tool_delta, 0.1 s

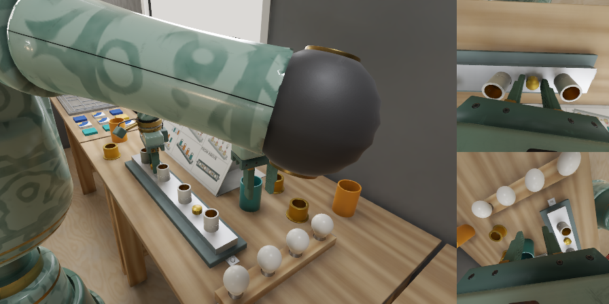R 71 350 488, 1 100 1, -91 1 -42, 38. L -208 450 740, 1 100 1, -43 -1 90, 33. Base. Camera 1298, 1 48 88, 100 -2 0

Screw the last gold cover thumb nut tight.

R500500500 L500500500500501445500 B500500500
